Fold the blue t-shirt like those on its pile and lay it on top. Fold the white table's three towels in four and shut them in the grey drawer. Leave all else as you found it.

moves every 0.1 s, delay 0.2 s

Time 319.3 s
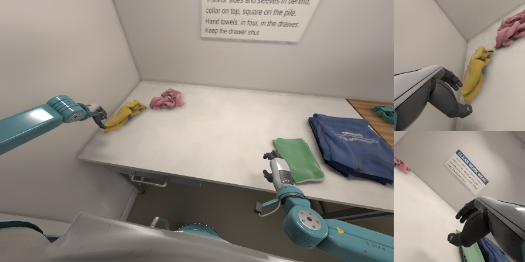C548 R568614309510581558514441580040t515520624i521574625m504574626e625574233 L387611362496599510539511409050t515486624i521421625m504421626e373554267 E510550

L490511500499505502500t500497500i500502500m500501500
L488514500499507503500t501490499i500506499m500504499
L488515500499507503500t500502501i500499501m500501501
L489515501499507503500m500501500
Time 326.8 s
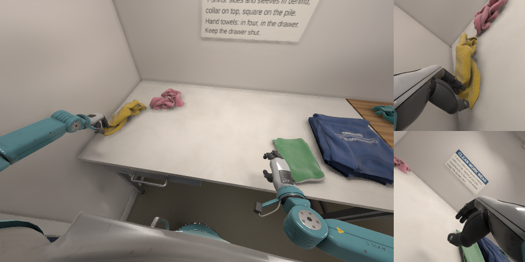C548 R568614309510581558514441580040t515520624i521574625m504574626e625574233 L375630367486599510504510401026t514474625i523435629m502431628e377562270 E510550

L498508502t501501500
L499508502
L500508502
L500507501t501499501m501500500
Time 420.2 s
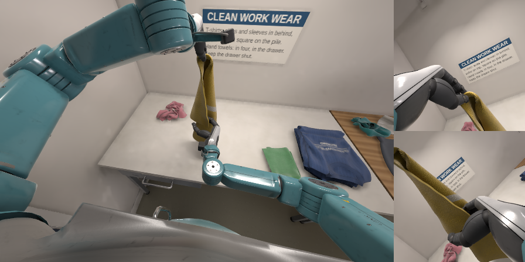C548 R503597349438507578578500562038t515521624i521573625m504573625e580590274 L504534359526582550508550414000t518465625i522450626m505454625e424531318 E510550

hold
hold
hold
hold
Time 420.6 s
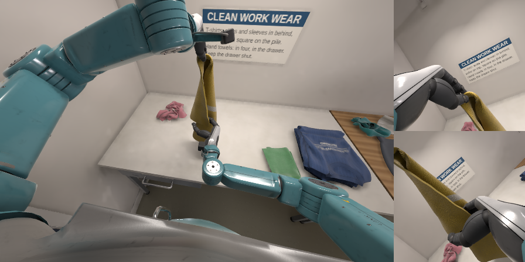C548 R503597349438507578578500562038t515521624i521573625m504573625e580590274 L504534359526582550508550414000t518465625i522450626m505454625e424531318 E510550

hold
hold
hold
hold
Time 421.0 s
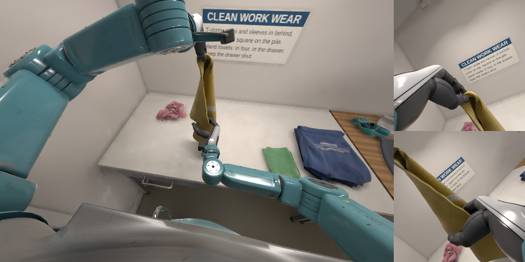C548 R503597349438507578578500562038t515521624i521573625m504573625e580590274 L504534359526582550508550414000t518465625i522450626m505454625e424531318 E510550

hold
hold
hold
hold
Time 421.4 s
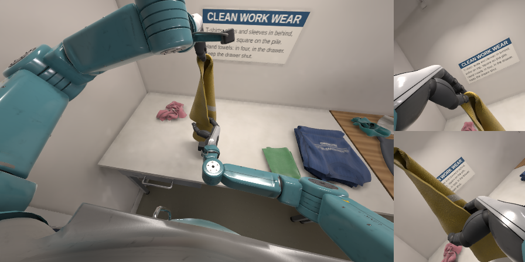C548 R503597349438507578578500562038t515521624i521573625m504573625e580590274 L504534359526582550508550414000t518465625i522450626m505454625e424531318 E510550

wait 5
R501500499
R502499497
R503499496
R503499496
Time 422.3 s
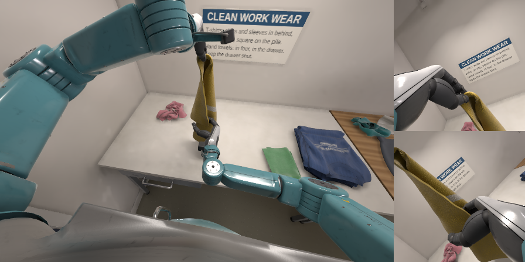C548 R503597349438507578578500562038t515521624i521573625m504573625e580590273 L504534359526582550508550414000t518465625i522450626m505454625e424531318 E510550

R503500497
R502500497
R501500498
R501500499
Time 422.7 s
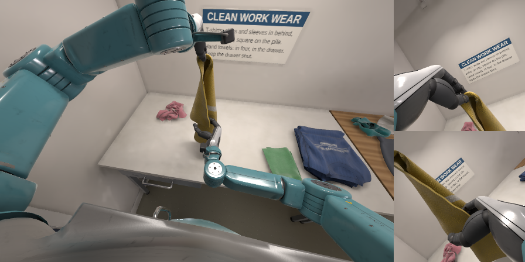C548 R505597347438508578578500562038t515521624i521573625m504573625e581590273 L504534359526582550508550414000t518465625i522450626m505454625e424531318 E510550

hold
hold
hold
hold
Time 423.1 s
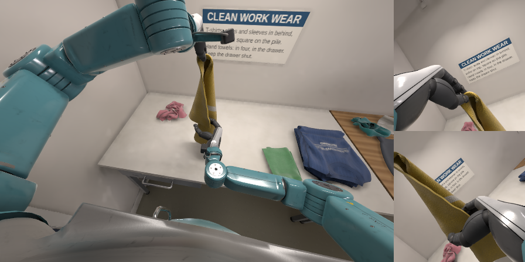C548 R505597347438507578578500562038t515521624i521573625m504573625e582590272 L504534359526582550508550414000t518465625i522450626m505454625e424531318 E510550

hold
Rt500504500i500496500m500496500
Ri500495500m500495500
Rt500504500i500495500
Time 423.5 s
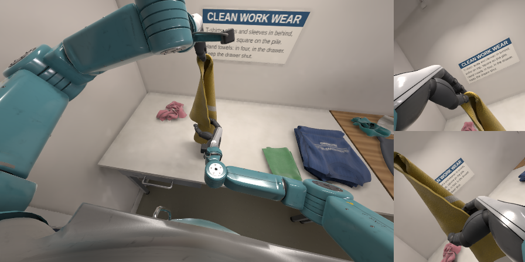C548 R505597347438507578578500562038t515521624i521573625m504573625e582590272 L504534359526582550508550414000t518465625i522450626m505454625e424531318 E510550

Rt500503500i500495500m500495500
Rt500503500i500495500m500495500
Rt500503500i500495500m500495500
Rt500503500i500495500m500495500
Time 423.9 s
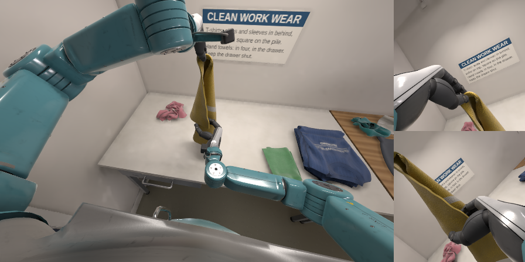C548 R505597347438508578578500562029t515524624i521569625m504569625e582590272 L504534359526582550508550414000t518465625i522450626m505454625e424531318 E510550

Rt500503500i500495500m500495500
Rt500503500i500495500m500495500
Rt500504500i500495500m500495500
Rt500504500i500495500m500495500
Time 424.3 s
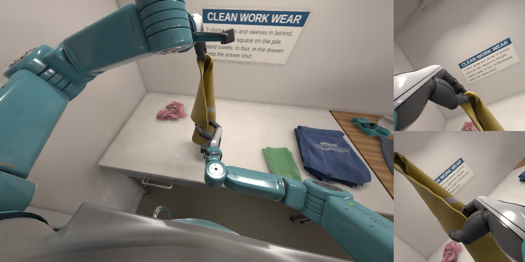C548 R505597347438507578578500562019t515528624i521562625m504562625e582590272 L504534359526582550508550414000t518465625i522450626m505454625e424531318 E510550

Rt500504500i500494500m500495500
Rt500504500i500494500m500495500
Rt499504500i500494500m500495500
Rt499504500i500494499m500495500
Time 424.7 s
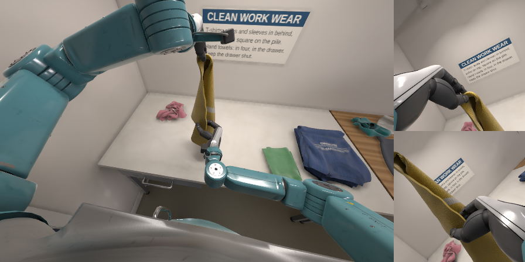C548 R505597347438507578578500562009t516532624i521556626m504556625e582590272 L504534359526582550508550414000t518465625i522450626m505454625e424531318 E510550

Rt500504500i500494498m500495500
Rt500505500m500495500
Rt500506500
Rt500506498i499497499m500497498
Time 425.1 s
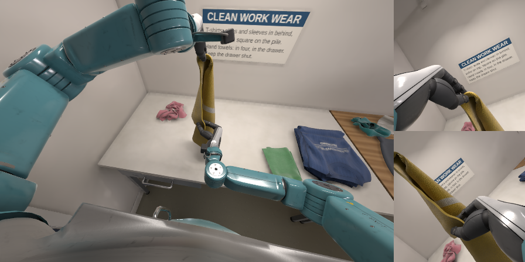C548 R505597347438507578578500562001t515535624i521551626m504551626e582590272 L504534359526582550508550414000t518465625i522450626m505454625e424531318 E510550

Rt502521492i498487495m501492495
Rt504534484i497478490m501487493
Rt505539480i496475487m501485492
hold
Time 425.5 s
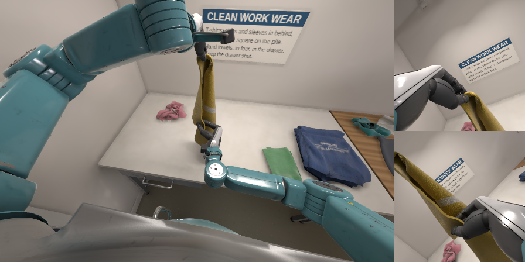C548 R505597347438507578578500562000t515536625i521549625m504549626e582590272 L504534359526582550508550414000t518465625i522450626m505454625e424531318 E510550

Ri497477487
Rt505539480m500485491
hold
hold
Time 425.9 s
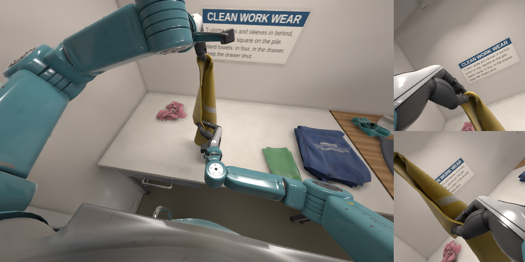C548 R505597347438507578578500562000t515536625i521547624m505549626e582590272 L504534359526582550508550414000t518465625i522450626m505454625e424531318 E510550

hold
hold
hold
hold
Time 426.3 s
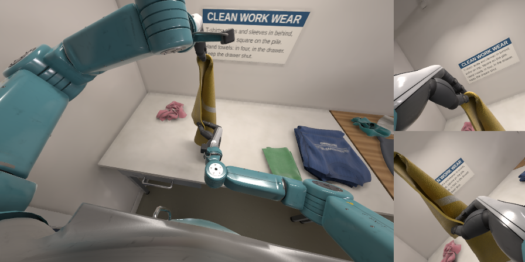C548 R505597347438507578578500562000t515536625i521547625m504549626e582590272 L504534359526582550508550414000t518465625i522450626m505454625e424531318 E510550

hold
hold
hold
hold
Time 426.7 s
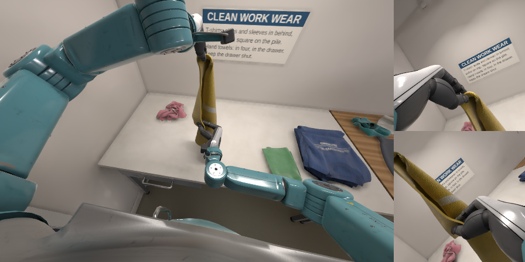C548 R505597347438507578578500562000t515536625i521547625m504549626e582590272 L504534359526582550508550414000t518465625i522450626m505454625e424531318 E510550

hold
hold
hold
hold
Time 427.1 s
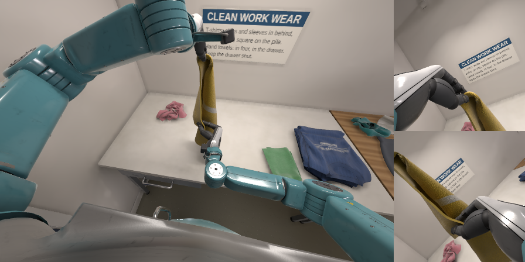C548 R505597347438507578578500562000t515536625i521547625m504549626e582590272 L504534359526582550508550414000t518465625i522450626m505454625e424531318 E510550

hold
hold
hold
hold
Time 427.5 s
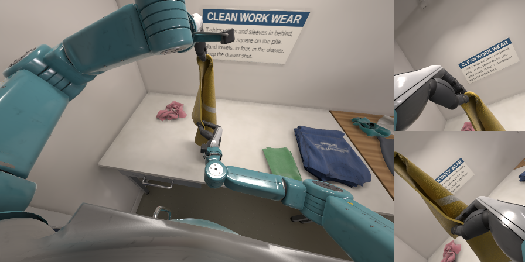C548 R505597347438507578578500562000t515536625i521547625m504549626e582590272 L504534359526582550508550414000t518465625i522450626m505454625e424531318 E510550

hold
hold
hold
hold
